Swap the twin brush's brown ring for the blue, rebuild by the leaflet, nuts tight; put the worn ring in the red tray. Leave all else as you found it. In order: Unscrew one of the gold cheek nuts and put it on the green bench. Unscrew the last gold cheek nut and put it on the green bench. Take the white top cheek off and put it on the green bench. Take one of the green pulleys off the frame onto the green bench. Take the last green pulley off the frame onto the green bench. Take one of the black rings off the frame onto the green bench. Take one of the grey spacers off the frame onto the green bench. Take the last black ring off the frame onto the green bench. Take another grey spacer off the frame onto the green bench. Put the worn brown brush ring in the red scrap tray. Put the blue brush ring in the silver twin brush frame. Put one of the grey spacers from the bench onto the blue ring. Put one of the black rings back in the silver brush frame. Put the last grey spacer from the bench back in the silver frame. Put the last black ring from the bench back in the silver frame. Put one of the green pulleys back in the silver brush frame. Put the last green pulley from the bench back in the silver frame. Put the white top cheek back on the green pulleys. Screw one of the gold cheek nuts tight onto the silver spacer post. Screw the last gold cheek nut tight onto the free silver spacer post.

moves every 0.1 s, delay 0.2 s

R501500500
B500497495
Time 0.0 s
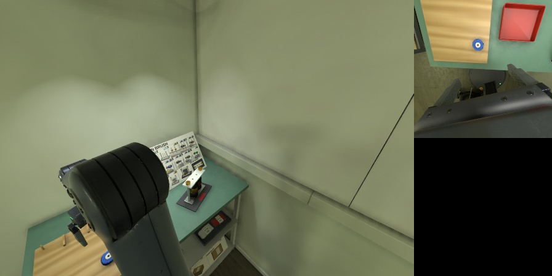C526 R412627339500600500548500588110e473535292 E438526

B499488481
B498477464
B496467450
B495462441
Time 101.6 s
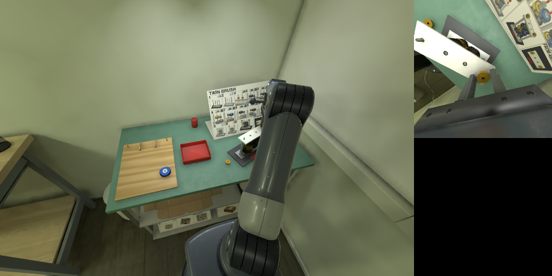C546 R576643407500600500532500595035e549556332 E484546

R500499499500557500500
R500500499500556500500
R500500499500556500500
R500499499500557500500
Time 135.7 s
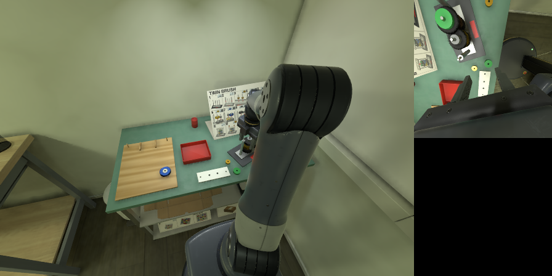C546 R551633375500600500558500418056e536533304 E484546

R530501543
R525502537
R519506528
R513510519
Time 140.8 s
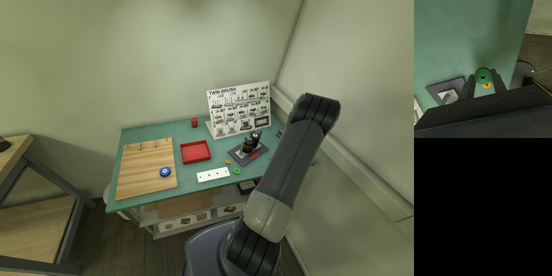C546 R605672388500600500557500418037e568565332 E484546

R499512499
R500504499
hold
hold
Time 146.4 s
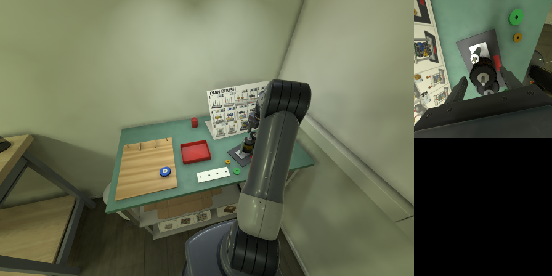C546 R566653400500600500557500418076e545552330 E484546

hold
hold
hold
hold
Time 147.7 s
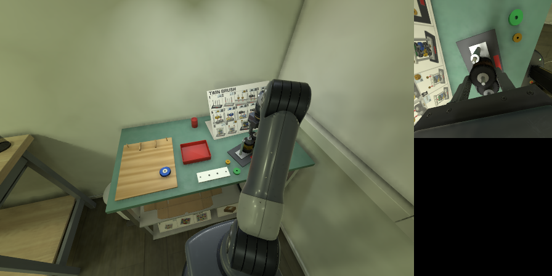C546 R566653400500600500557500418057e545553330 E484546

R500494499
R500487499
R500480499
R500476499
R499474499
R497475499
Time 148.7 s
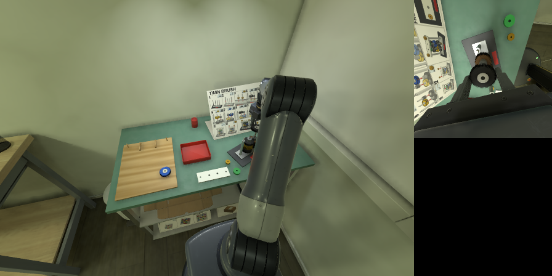C546 R563635400500600500557500418057e542547324 E484546

R449498491
R444499490
R442500490
R445502491
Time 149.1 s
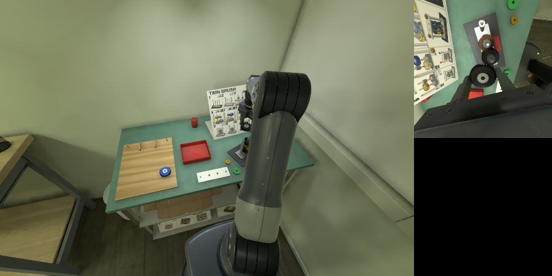C546 R544634397500600500557500418057e533542320 E484546

R454511492
R465523494
R479539496
R492549498
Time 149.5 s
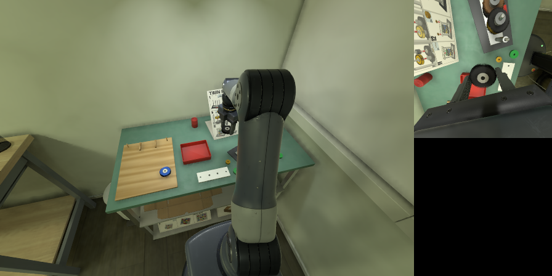C546 R522638394500600500557500418057e525542320 E484546

R498553499
R500551499
R500544499
R501537499
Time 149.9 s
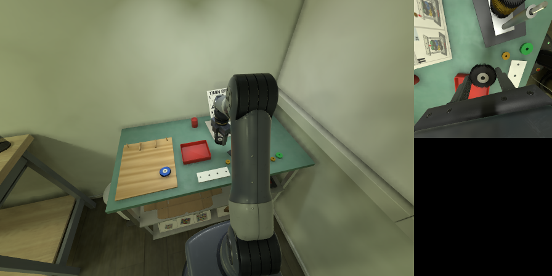C546 R518660394500600499557499418057e523550329 E484546

R501531498
R500525499
R500518499
R500511499
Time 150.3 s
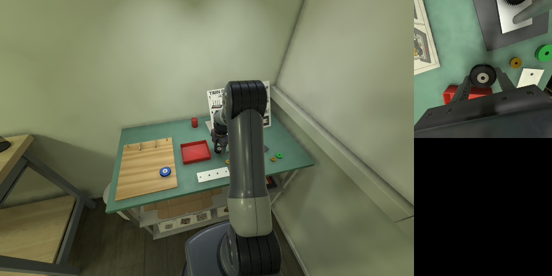C546 R518676393500600499557500418057e522557336 E484546

R501504499
hold
hold
R500500499500501500515
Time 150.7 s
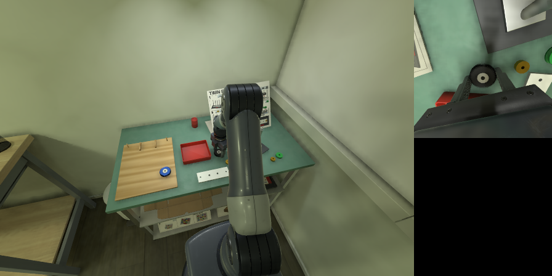C546 R518680393500600500557500418057e522558338 E484546

hold
hold
hold
R501499500
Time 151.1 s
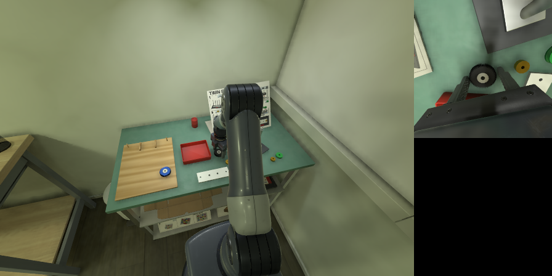C546 R518680393500600500556500417072e522558338 E484546

hold
hold
hold
R500493499
R500484499
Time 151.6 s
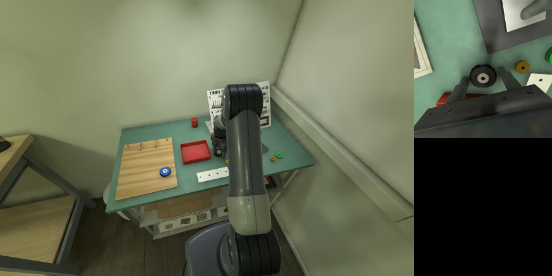C546 R518680393500600500556500417072e522558338 E484546

R500470499
R500458500
R500447500
R501441499500500500470
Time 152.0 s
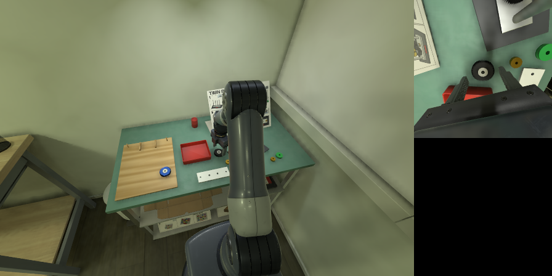C546 R518668393500600500556500417072e523552332 E484546

R503439499
R507443500500499500500
R519457500
R533470500
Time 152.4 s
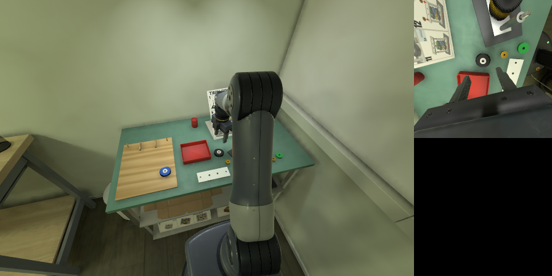C546 R519642394500600500557500418051e524542320 E484546

R548485501
R557495501
R557499501
R550501501
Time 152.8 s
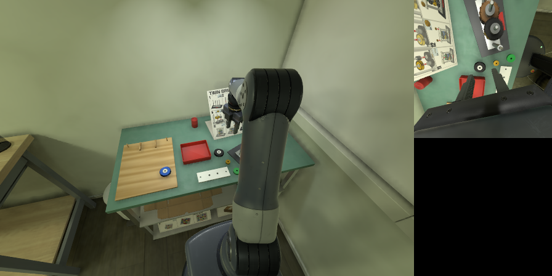C546 R539634394500600500557500418042e532541317 E484546

R539506500
R528510500
R514510500
R505509499
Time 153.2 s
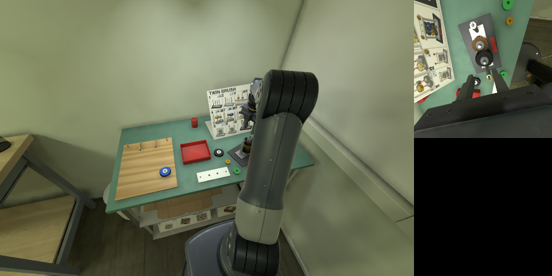C546 R556636394499600500557500418042e539543320 E484546

R501505499
hold
hold
hold
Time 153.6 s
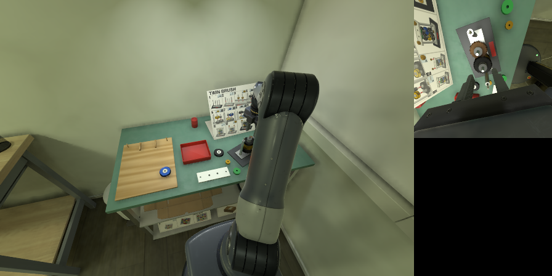C546 R557639394500600500557500418042e540544320 E484546

hold
R500504499
R500509499
R500517499
R500522499
R500522499
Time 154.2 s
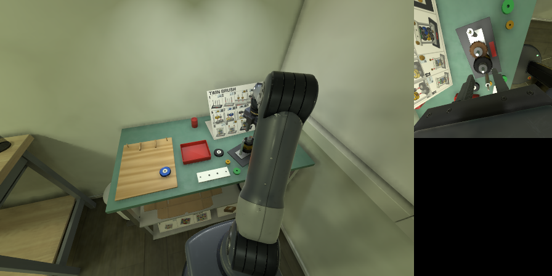C546 R557643394500600500557500418042e540545322 E484546

R500518500
R500513499
R500508499
hold
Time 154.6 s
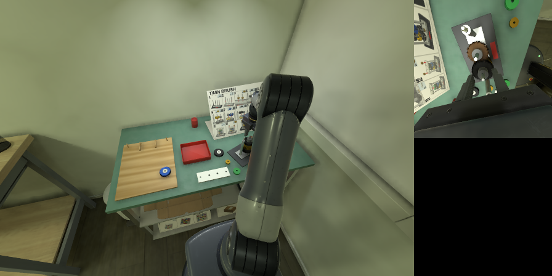C546 R557652394500600500557500418042e541547325 E484546

hold
R500499499500500500475
hold
hold
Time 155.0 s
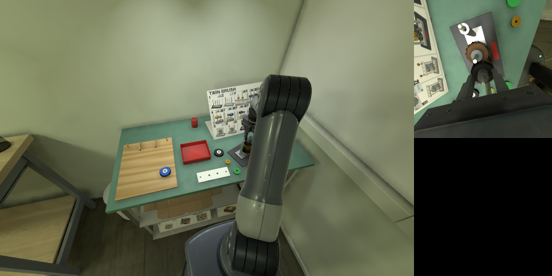C546 R557653394500600500557500418042e541548326 E484546

hold
hold
hold
R500500500500500500492
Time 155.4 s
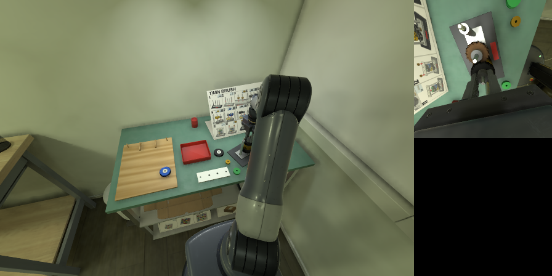C546 R557653394500600500557500418023e541548326 E484546

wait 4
R500493499
R500486499
R500479499
R500475499
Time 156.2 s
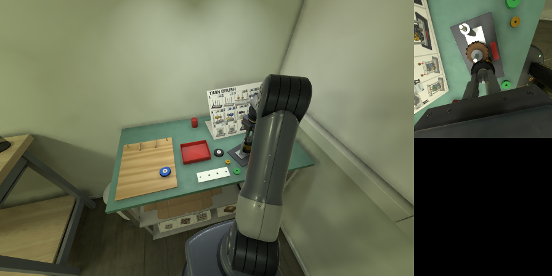C546 R557650394500600500557500418023e540547325 E484546

R501472498
R503473497
R508479490
R514484480
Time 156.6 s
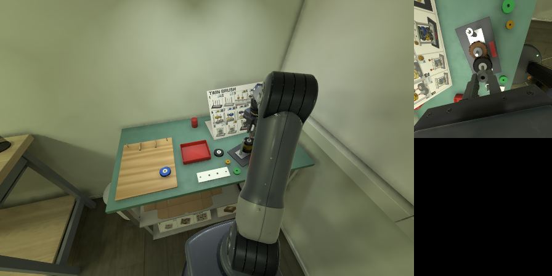C546 R558638393500600500557500418023e540543320 E484546

R522491467
R529498459
R530506458
R527515462
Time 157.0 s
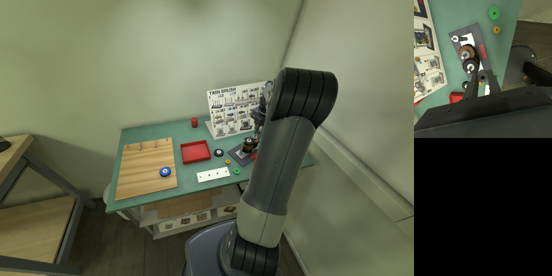C546 R567634381500600500557500418023e542538310 E484546

R518532474
R510547486
R504555494
R501555498
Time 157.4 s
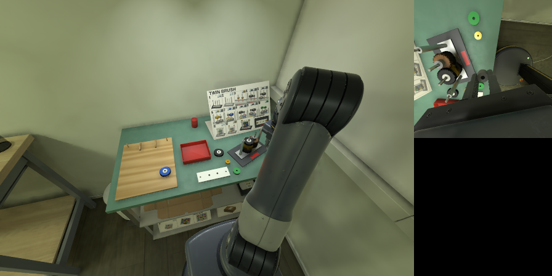C546 R576647368500600500558500418023e548537308 E484546

R499550499
R499542500
R500535499501501500500
R500528499
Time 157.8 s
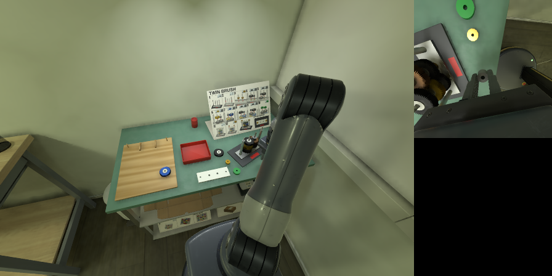C546 R575670369500600499557500418023e552547321 E484546

R500520499
R500512500
R500504500
hold
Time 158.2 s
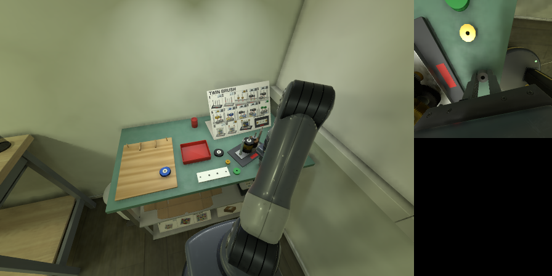C546 R575680369500600500556500417023e554552326 E484546

hold
R499500499500500500515
hold
hold
hold
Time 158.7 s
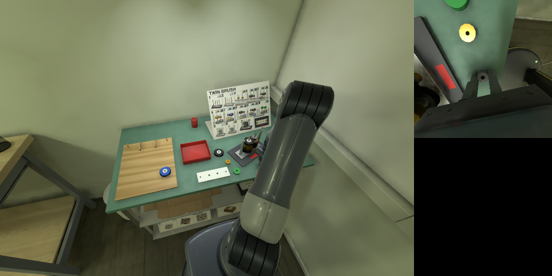C546 R575680369500600500556500417034e554552326 E484546

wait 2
R500494500
R500486500
R500475500
R500464499
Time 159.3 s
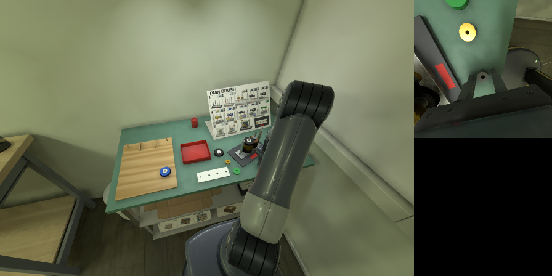C546 R575677369500600500556500417038e554550324 E484546

R500452500
R501446500500500500538
R500444500
R498446501
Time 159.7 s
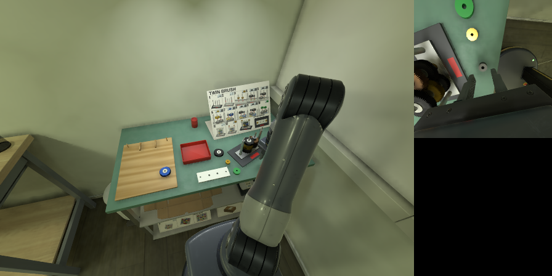C546 R575660369500600501556500417038e548541313 E484546

R493452509
R488464517499499500500
R479479529
R472490538
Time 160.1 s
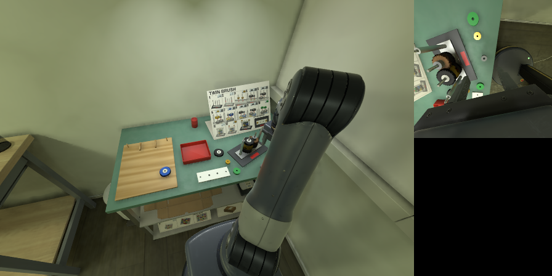C546 R575637371500600501557500418073e545535305 E484546

R471497540
R475501535
R481506526
R487510517
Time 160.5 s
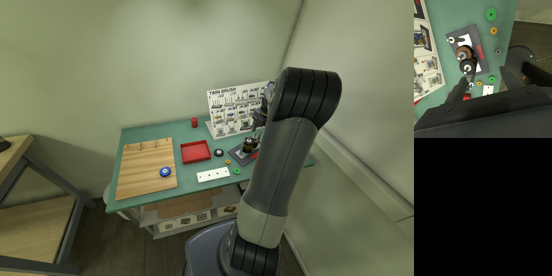C546 R562634387500600499557499418076e540541316 E484546

R493511509
R498508503
R500504499
hold
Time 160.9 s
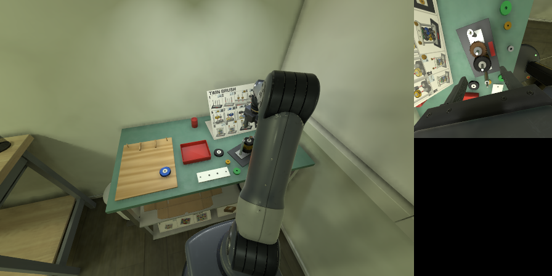C546 R557638394500600499557499418076e539544321 E484546

hold
hold
hold
R500505500
R500512500
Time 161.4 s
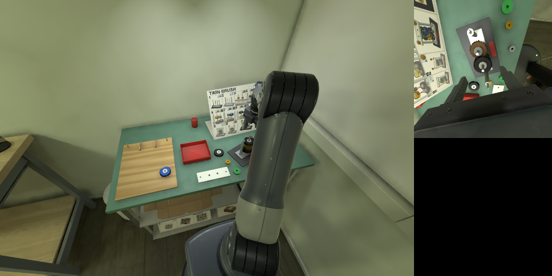C546 R557639394500600500557500418076e539544321 E484546

R500521499
R501528499
R501529499
R500526499
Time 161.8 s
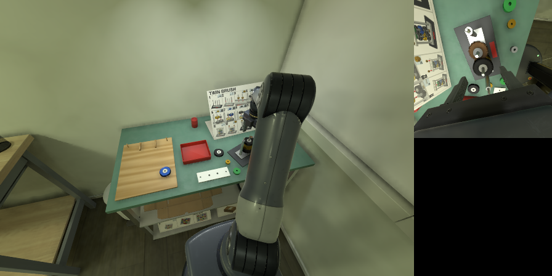C546 R557648394500600500557500418076e540546324 E484546

R500517499
R500510499
R500503499
hold
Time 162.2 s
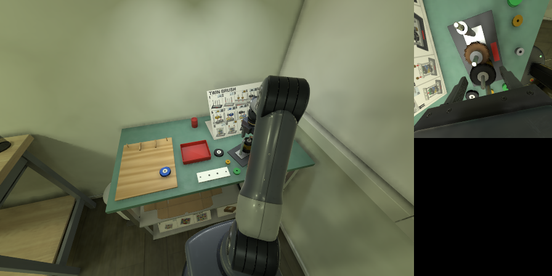C546 R558656394500600500557500418076e541549327 E484546

hold
R500500500500500500475
hold
hold
R500499499
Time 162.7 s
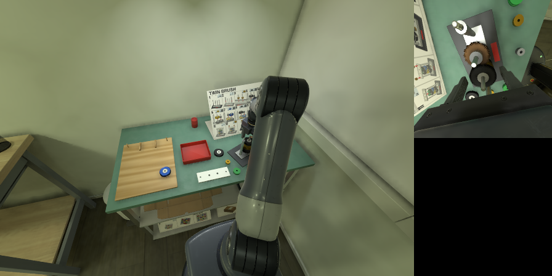C546 R558657394500600500557500418067e541549328 E484546

hold
hold
R500499499501500500492
hold
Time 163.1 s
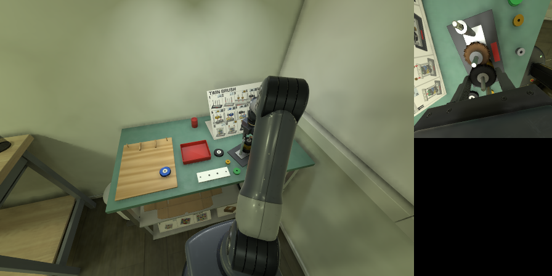C546 R557657394500600500557500418057e541549328 E484546

R500499499500500500500
hold
hold
R500493499
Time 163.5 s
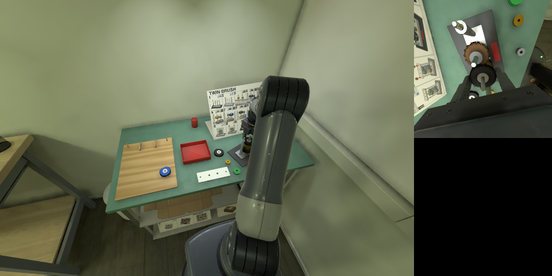C546 R557657394500600500557500418057e541549327 E484546

R500486499
R500479500
R500474500
R500472499
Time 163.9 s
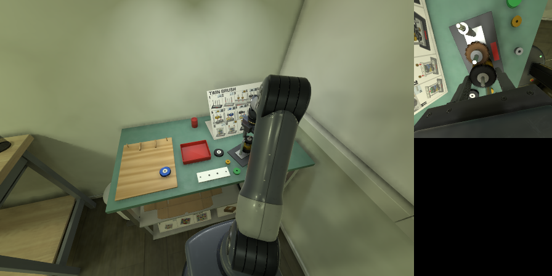C546 R557651394500600500557500418057e541547325 E484546

R500473499
R498474498
R493476496
R480482490
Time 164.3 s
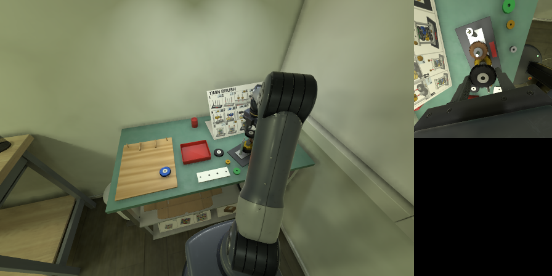C546 R557639394500600500557500418057e539543320 E484546

R468490485
R455497479
R447502475
R446509475
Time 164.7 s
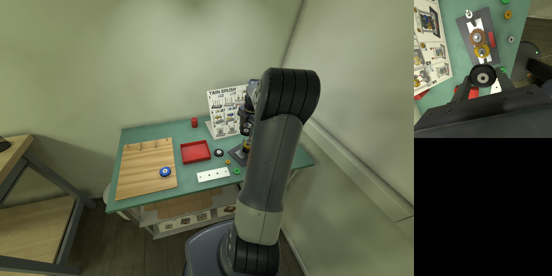C546 R543635388500600500557500418057e533538313 E484546

R446516475
R448523476
R450527476
R451529477
